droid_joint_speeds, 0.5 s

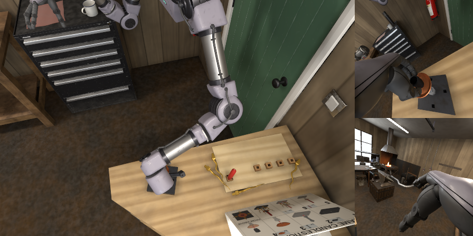R joints 17 5 135 38 -90 12, 503 -147 538, 22 52 -82, 88 26 40, 96, tips 15 -12 123, 26 105 124, 5 106 125, -16 106 122, -40 102 103. L joints -6 43 83 80 -88 -104, 302 455 163, -1 1 -100, 9 100 1, 32, tips 15 -23 124, 23 -71 125, 5 -70 125, -12 -43 57, -28 -40 52. Torso joints 754. Base. Camera 354 775 1100, -21 -48 -85, -91 42 -1

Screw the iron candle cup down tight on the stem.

[0.00, 0.00, 0.00, 0.00, 0.00, 0.00, 0.00, 0.000, 0.000, 0.000, 0.000, 0.000, 0.000, 0.000, 0.000, 0.000, 0.000, 0.000, 0.000, 0.000, 0.000, 0.000, -0.78, 0.26, 0.57, -0.17, 1.63, 1.85, 0.61, 0.000, 0.000, 0.000, 0.000, 0.000, 0.000, 0.000, -0.002, 0.002, 0.000, 0.004, 0.012, 0.001, 0.002, 0.011, 0.000, 0.000, 0.000, 0.000]
